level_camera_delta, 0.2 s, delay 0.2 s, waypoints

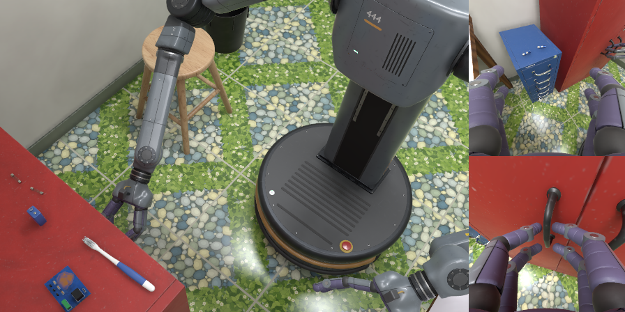R -298 1317 513, -34 51 -79, -92 0 39, 17, tips 22 -17 176, 22 18 176, -22 21 176, -22 -19 176. L 264 1068 223, -79 53 -29, -35 0 94, 151, tips 22 88 176, 22 -88 176, -22 -88 176, -22 88 176. Camera 1865, 3 85 52, 100 -3 0

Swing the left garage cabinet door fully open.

R499501498499501499491t500506500i500495500m500495500r500505500 L500500500499501500500
